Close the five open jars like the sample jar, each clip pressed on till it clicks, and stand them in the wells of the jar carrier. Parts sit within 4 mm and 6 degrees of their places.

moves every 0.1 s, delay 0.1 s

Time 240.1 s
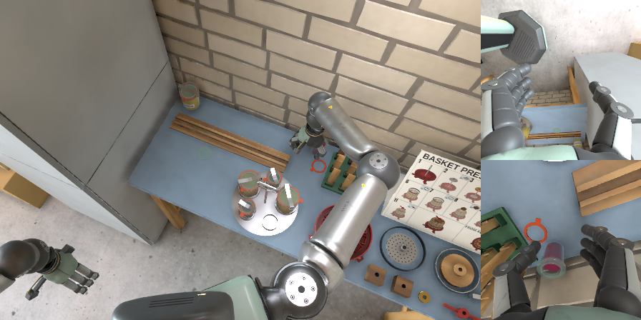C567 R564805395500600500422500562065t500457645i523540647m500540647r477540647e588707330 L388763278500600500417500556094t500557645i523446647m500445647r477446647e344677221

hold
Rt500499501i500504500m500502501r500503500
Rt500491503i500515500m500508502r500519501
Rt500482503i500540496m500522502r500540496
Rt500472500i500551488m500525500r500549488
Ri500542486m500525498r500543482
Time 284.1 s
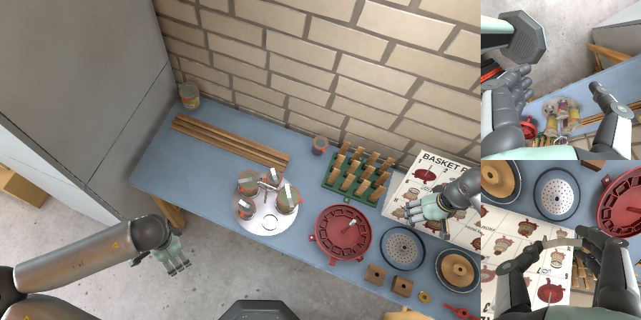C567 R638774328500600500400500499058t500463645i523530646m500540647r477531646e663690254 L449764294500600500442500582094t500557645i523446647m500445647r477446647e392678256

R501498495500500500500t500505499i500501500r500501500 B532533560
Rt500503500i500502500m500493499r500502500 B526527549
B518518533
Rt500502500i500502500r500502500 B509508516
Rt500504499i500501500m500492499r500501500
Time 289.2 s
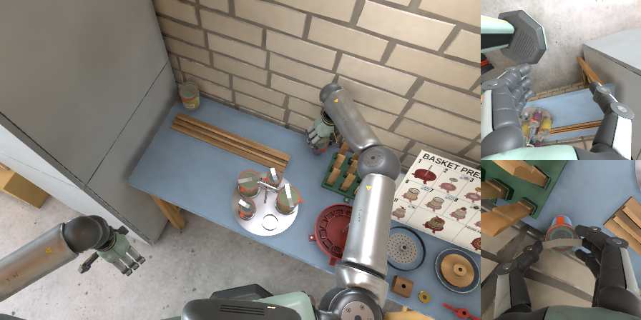C567 R577799403500600500404500473060t500462645i523531646m500540647r477532646e588703332 L420763292500600500429500570094t500557645i523446647m500445647r477446647e367677243

Rt500498500i500503500m500501500r500503500
Rt500497500i500504500m500502500r500504500
Rt500494500i500508500m500505500r500508500
Ri500510500m500505500r500509500
hold
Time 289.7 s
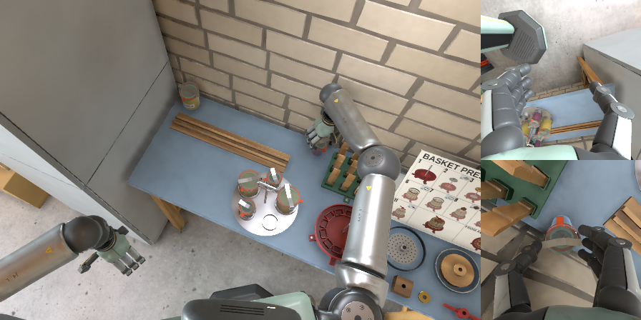C567 R577799402500600500404500473068t500458645i523537646m500544647r477538646e588703332 L420763292500600500429500570094t500557645i523446647m500445647r477446647e367677243

Rm500501500
Rm500499500
Rm500498500
R500496499
R500492499
R499491498
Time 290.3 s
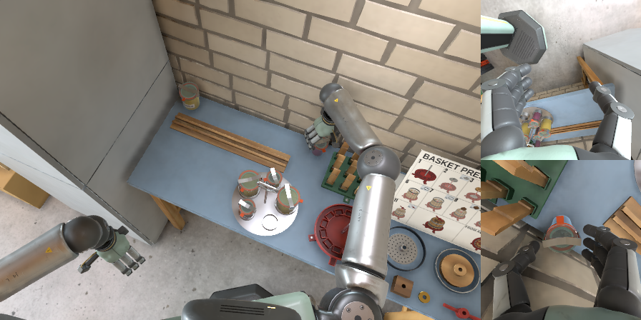C567 R577799403500600500404500473071t500455645i523543646m500544647r477543646e588703332 L420763292500600500429500570094t500557645i523446647m500445647r477446647e367677243

R498493497500501500500
R499494497
R500495498
R500496498
hold
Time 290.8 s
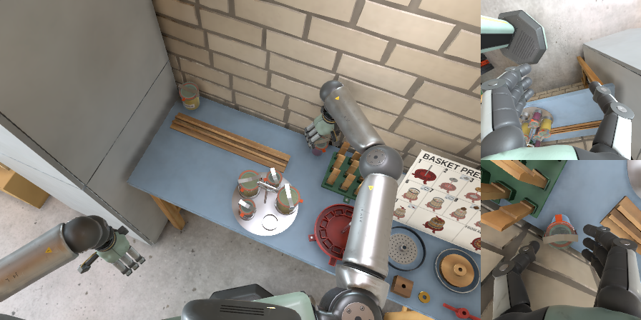C567 R576796402500600500403500474071t500455645i523543646m500544647r477543646e588701332 L420763292500600500429500570094t500557645i523446647m500445647r477446647e367677243

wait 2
Rt500502500i500497501m500497500r500497500
Rt500506500i500493501m500494500r500494500
Rt500509500i500490500m500491500r500490500
Rt500512500i500488500m500489500r500489500
Rt500512500i500488500m500488500r500488500
Rt500511500i500495500m500489500r500494500
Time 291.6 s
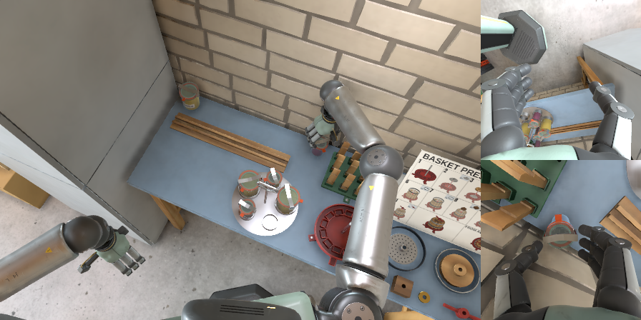C567 R576795402500600500403500474056t500462645i523534647m500536647r477535646e589700332 L420763292500600500429500570094t500557645i523446647m500445647r477446647e367677243

Rt500505500i500495500m500495500r500495500
Rt500502499i500499500m500499500r500499500
Rt500511497i500493499m500495499r500494499
Rt500503500i500498500m500498500r500498500
Rt500506499i500497500m500497500r500497500
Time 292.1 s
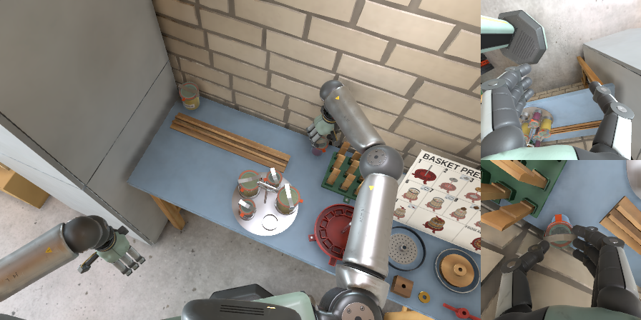C567 R576795402500600500403500474037t500472645i523527647m500527647r477527646e589700332 L420763292500600500429500570094t500557645i523446647m500445647r477446647e367677243

Rt500498501i500501500m500500501r500500501
R500501498m500500501
R500506498m500501500
R500510498500501500500m500500499
R500510498
R501512498t500499500
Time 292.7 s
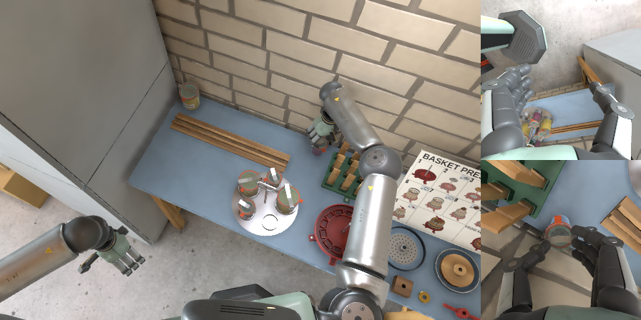C567 R576797402500600500403500475032t500474645i523525646m500524646r477525647e588701332 L420763292500600500429500570094t500557645i523446647m500445647r477446647e367677243

R501515498m500501501
R501515498
R501515498t500499501m500502502
Rt500498501m500504502
Rt500502500i500498500m500501501r500497499
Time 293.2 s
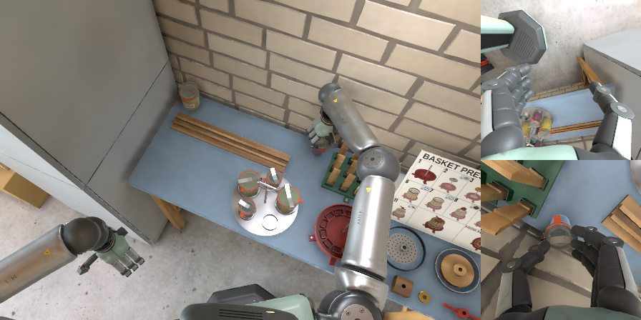C567 R576798402501600501403501475032t500474644i523525646m500523645r477525647e587702332 L419763291500600500429500570094t500557645i523446647m500445647r477446647e367677243

Rt500506499i500496499m500499501r500495499
R502512498i500497499r500496499
R502505498t500497501i500506500m500507502r500506500
R502499498t500483502i500517501m500518502r500518500
R502494498t500476502i500522501m500523502r500523500
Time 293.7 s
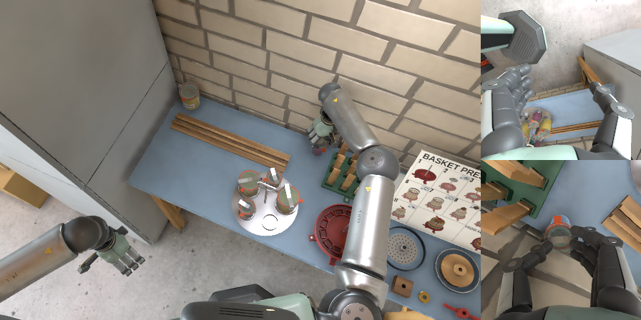C567 R576798402501600500403501475027t500478643i523525646m500522645r477524646e587703332 L419764292500600500429500570094t500557645i523446647m500445647r477446647e367677243

R501493497t500474501m500525501
R500495497t500482500m500519500
R500496498t500492500m500506500
Rt500498500m500500501
hold
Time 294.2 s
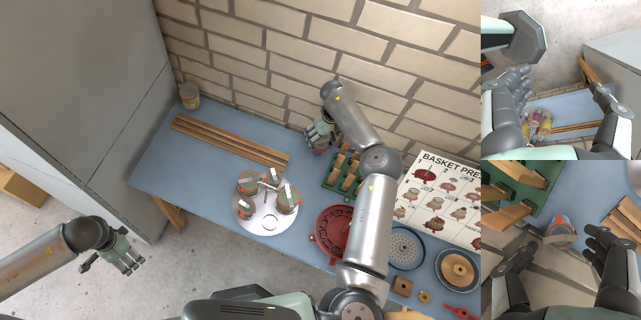C567 R576796402500600500403500475078t500453644i523544647m500548646r477545646e588701332 L420763292500600500429500570094t500557645i523446647m500445647r477446647e367677243

R501501499t500501500m500498500
R501503498
R500505498
R500507498
R500509498
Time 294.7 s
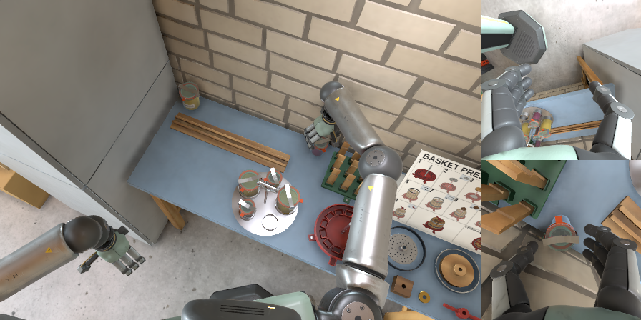C567 R577798402500600500403500475075t500453645i523545647m500545647r477545646e588702332 L420763292500600500429500570094t500557645i523446647m500445647r477446647e367677243

R500510498
R500510499
R500510499
R500508498
R500504498
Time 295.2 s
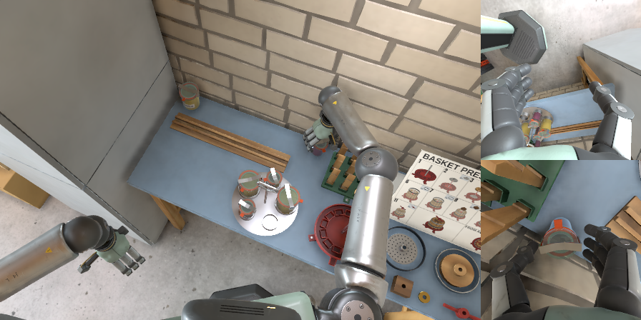C567 R577803402500600500403500475075t500453645i523545647m500545647r477545646e587705332 L420763292500600500429500570094t500557645i523446647m500445647r477446647e367677243

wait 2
Rt500501500i500499500m500499500r500498500
Rt500505500i500496500m500495500r500495500
Rt500508500i500492500m500492500r500491500
Rt500511500i500489500m500489500r500489500
Rt500512500i500488500m500488500r500488500
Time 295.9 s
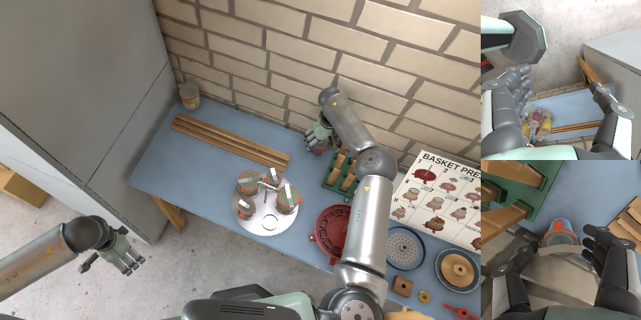C567 R576804402500600500403500475068t500456645i523542647m500542647r477541646e587706332 L420763292500600500429500570094t500557645i523446647m500445647r477446647e367677243

Rt500508500i500489500m500488500r500489500
Rt500503500i500501500m500498500r500501500
R500500499t500508499i500501499m500496499r500502500
Rt500513498i500500499m500493499r500501500
hold
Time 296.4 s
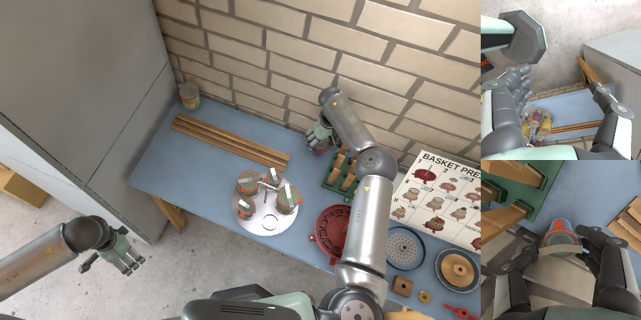C567 R577804402500600500403500475059t500461645i523533647m500538647r477532646e587706332 L420763292500600500429500570094t500557645i523446647m500445647r477446647e367677243

Rt500514497i500495499m500488498r500495499
Rt500513498m500486498r500495499
Ri500496500m500485498
R500498498m500484498
R500495498t500513498
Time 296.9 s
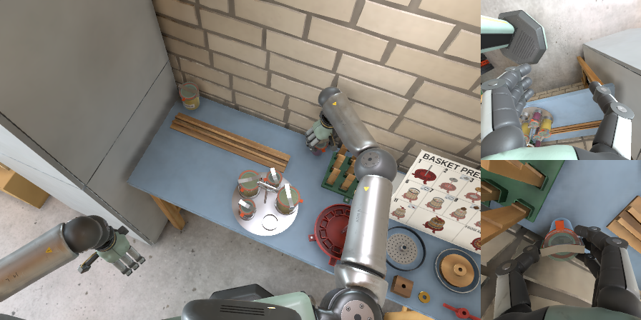C567 R577804402500600500403500475058t500464644i523529646m500539647r477529646e587706332 L420763292500600500429500570094t500557645i523446647m500445647r477446647e367677243

R500491498
R500486498
R500486498
R500487499
R500491498
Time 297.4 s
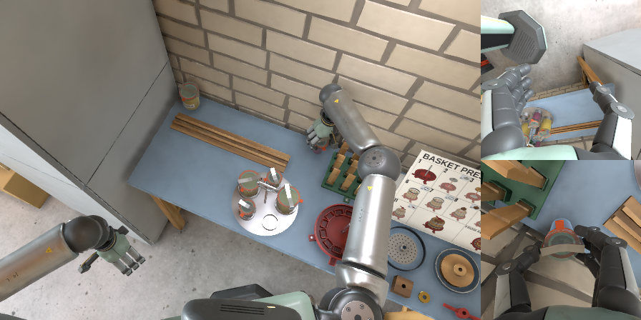C567 R576800402500600500403500475058t500464645i523529646m500539647r477529646e588703332 L420763292500600500429500570094t500557645i523446647m500445647r477446647e367677243

hold
hold
hold
hold
R500491499
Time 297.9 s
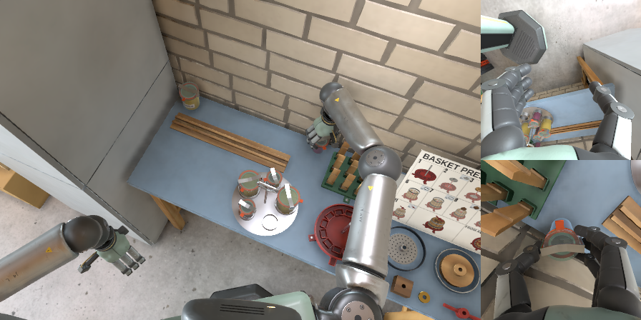C567 R576798402500600500403500475058t500464645i523529646m500539647r477529646e588702332 L420763292500600500429500570094t500557645i523446647m500445647r477446647e367677243

R500482498
R499472497500497500500
R499465494500494500500e502479497
R495458489500490500500e508470492
R491456480500486500500
